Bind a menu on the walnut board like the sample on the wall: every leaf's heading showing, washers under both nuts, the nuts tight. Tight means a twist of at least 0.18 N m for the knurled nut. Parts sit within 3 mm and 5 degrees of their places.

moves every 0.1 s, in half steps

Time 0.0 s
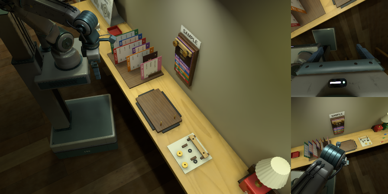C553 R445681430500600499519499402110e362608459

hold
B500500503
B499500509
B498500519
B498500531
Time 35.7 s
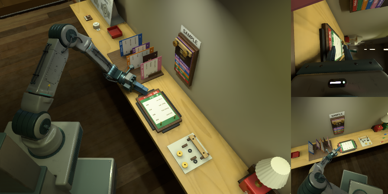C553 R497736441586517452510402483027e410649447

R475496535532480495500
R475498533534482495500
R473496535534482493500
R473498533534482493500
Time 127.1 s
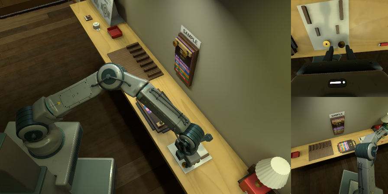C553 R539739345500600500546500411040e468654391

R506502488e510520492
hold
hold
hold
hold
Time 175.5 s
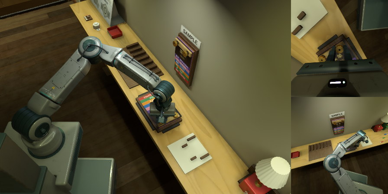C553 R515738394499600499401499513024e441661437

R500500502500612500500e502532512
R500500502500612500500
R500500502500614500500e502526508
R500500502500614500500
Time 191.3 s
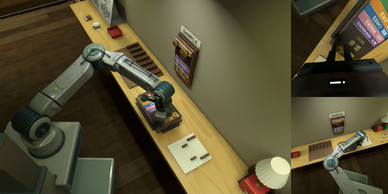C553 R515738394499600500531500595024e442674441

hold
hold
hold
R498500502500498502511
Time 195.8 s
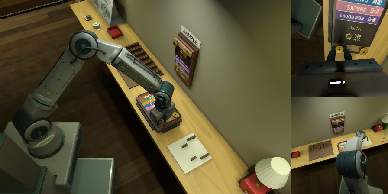C553 R515739394498600500579501562025e443634413

R500500500500604500500e493524536
R500500502498618500500
R500500502498618500500e493532542
R500500502498618500500
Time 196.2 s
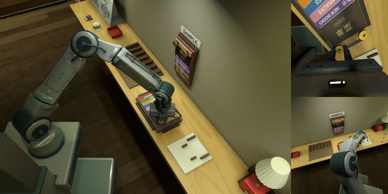C553 R515739394499600500600501490025e442639420

R500500502500618500500e495534536
R500500502498618500500
R500500502498618500500
R502500502500618500500e497534530
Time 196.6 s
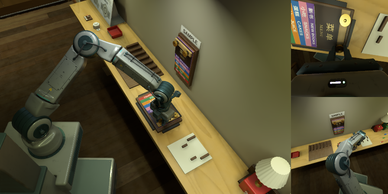C553 R515739394499600499561500421025e441645427

R502500500500618498500
R502500500498618500500e499538528
R502500500498618500500
R502500500498618500500e500536522
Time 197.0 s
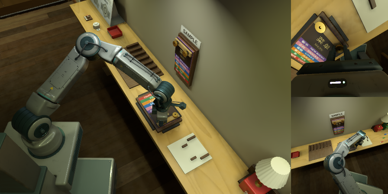C553 R515739394498600500483499401025e441652432

R502500500500618498500
R502500500498618500500e500536520
R500500500498620500500
R500500500498620500500e500534518
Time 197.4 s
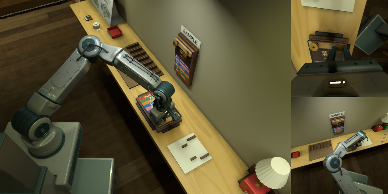C553 R515739394499600500416499445025e441659436

R500500500500618500500
R500500500500618500500e500532514
R500500500498618500500
R500500500498618500500e500532512
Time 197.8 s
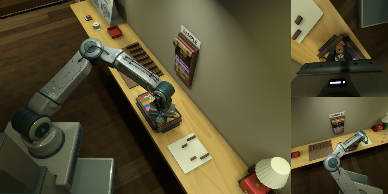C553 R515739394499600500403499524025e441665438

R498500500500618500500
R498500500500620500500e502526508
R498502500500620500500
R498502500498618502500e500526508
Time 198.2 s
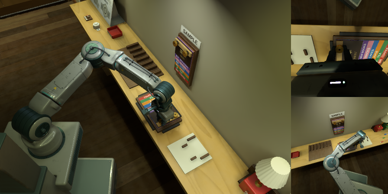C553 R515739394499600500452500588025e441670440

R498502502498618502500
R498502502500618502500e502528506
R498502502500594500500
R498502502500550500500
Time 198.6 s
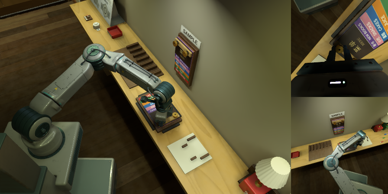C553 R515739394499600500526500596024e442674441

R498502502500516500500
hold
hold
R498500502500498500511
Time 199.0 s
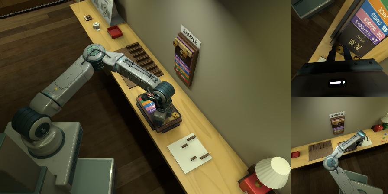C553 R515739394499600500534500594024e442674441

hold
hold
R500502500
R500502500500492500500
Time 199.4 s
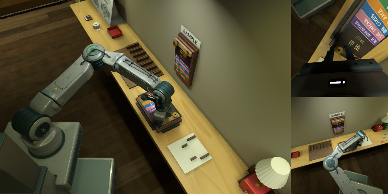C553 R515739394499600500533500594035e441674441

R500500500500454500500
R500498500500412500500e500486496
R500498498500388500500
R500500498500382500500e502484494
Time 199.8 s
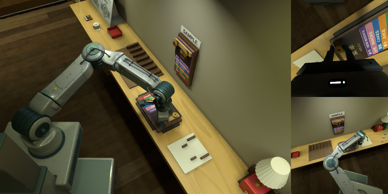C553 R515739394499600500484500599035e441672440

R500500500500382500500
R500500500500382500500e498478494
R500498502502382500500
R500498498502380500500e500478492
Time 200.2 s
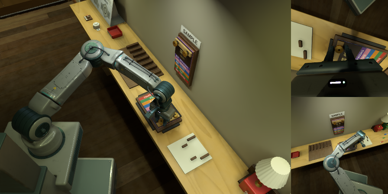C553 R515739394499600499417499555035e441667439

R500498500502380500500
R500500498500382500500
R500500500500382500500e500472488
R500500498500382500500
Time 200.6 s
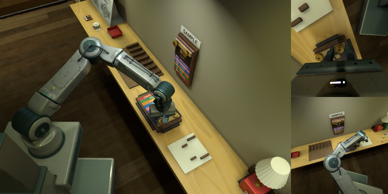C553 R515739394499600500403499476035e441661437

R500500502500382500500e498474488
R500498500502382500500
R500498500502382500500e500472484
R500498500500382500500
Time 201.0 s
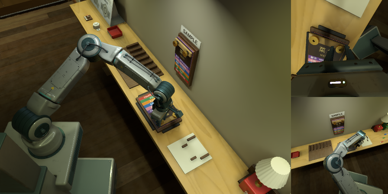C553 R515739394499600500451499413035e441655434

R500500498500382500500e500470482
R500500500500382500500
R500500498502382500500e500468478
R500500500500380500500
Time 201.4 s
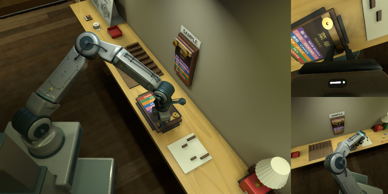C553 R515739394499600500531500405035e441649429

R498498498500382500500
R500498500500382500500e501466472
R500498500502382500500
R500500500502382500500e503472470
